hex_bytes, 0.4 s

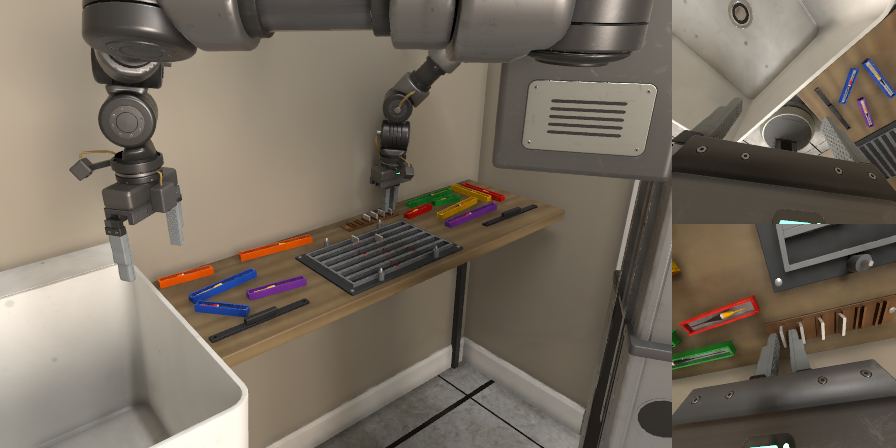R 133 576 1412, -6 100 7, -80 -1 -60, 15. L -281 372 739, 0 100 0, 33 0 94, 110. Base. Camera 597, -1 41 91, 100 2 0

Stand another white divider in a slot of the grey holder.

7FD803804800800800FFF800800800800800800000800800800
